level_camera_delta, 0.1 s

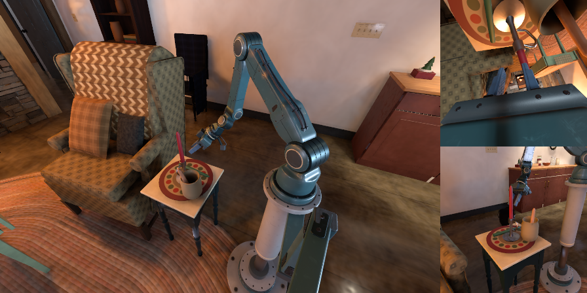R -134 552 658, -72 70 3, -14 -10 -98, 35. Camera 1377, 0 63 77, 100 0 0

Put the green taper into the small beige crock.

R517550500499514481500
